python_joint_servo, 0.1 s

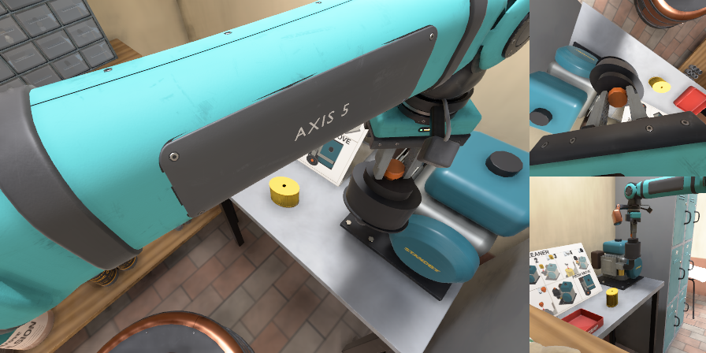R joints 21 1 91 0 88 -55, 634 -216 1032, 0 0 -100, -57 82 0, 30. Camera 336 -225 1363, 44 40 -80, 59 -81 -8
arm.servo_j([0.361, 0.024, 1.584, 0.001, 1.528, -0.962])
arm.gripper.move(0.030)

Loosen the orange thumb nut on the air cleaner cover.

arm.servo_j([0.362, 0.023, 1.585, 0.003, 1.529, -1.577])
arm.gripper.move(0.018)
